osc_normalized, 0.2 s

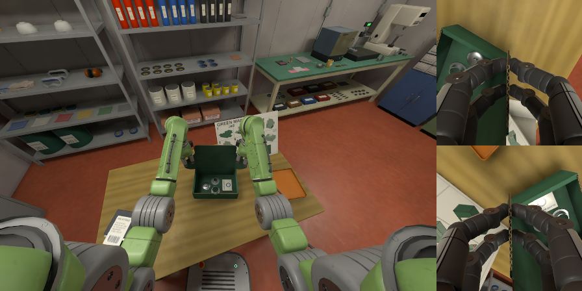R 555 -120 191, 4 0 -100, -88 47 -3, 0, tips 18 -5 146, 18 8 146, -18 7 147, -18 -5 147. L 546 174 191, 5 0 -100, 85 53 4, 0, tips 18 5 146, 18 -8 146, -18 -8 146, -18 6 145. Base. Camera 113 2 824, 65 1 -76, 2 -100 0

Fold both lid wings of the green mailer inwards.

[-0.048, 0.021, -0.007, 0.015, -0.039, -0.223, 1.00, 0.000, 0.000, 0.000, 0.000, 0.000, 0.000, 0.000, 0.000, 0.000, 0.000, 0.000, 0.000, -0.045, -0.023, -0.008, -0.007, -0.036, 0.231, 1.00, 0.000, 0.000, 0.000, 0.000, 0.000, 0.000, 0.000, 0.000, 0.000, 0.000, 0.000, 0.000, 0.000, 0.000, 0.000]
